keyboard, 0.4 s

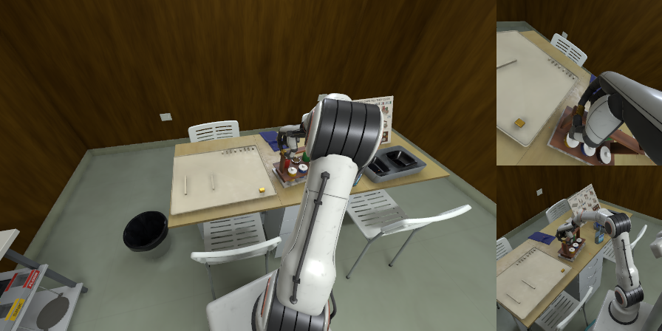R 172 612 728, -9 100 -3, -36 0 93, 12, tips 24 42 154, 25 87 157, 9 64 89, -15 61 79, -31 59 72. Base. Head -24 43. Camera 794, 0 69 73, 100 0 0

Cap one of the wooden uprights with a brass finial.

> z9 thumb -1 -7 1 index -1 10 0 middle 0 -1 6 ring 0 -1 2 little -1 0 1
